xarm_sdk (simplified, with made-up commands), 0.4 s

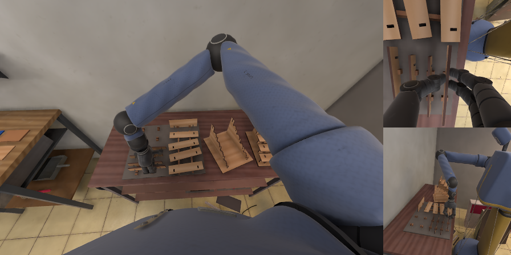R 426 206 91, -4 -1 -100, -100 -4 4, 0, tips 0 -12 175, 15 11 177, -15 10 178. Camera 133 -4 800, 62 -3 -78, -5 -100 0
arm.set_servo_cartesian([426.3, 206.2, 90.8, 177.6, -0.3, -87.8])
arm.set_gripper_position(0)
arm.move_thumb(0.0, -11.9, 175.3)
arm.move_index(15.2, 10.9, 177.5)
arm.move_middle(-15.2, 10.4, 177.8)

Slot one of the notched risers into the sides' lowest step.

arm.set_servo_cartesian([433.8, 104.4, 112.5, 177.1, -0.5, -84.6])
arm.move_thumb(0.0, 9.4, 163.7)
arm.move_index(15.2, -6.9, 169.6)
arm.move_middle(-15.2, -9.4, 168.8)
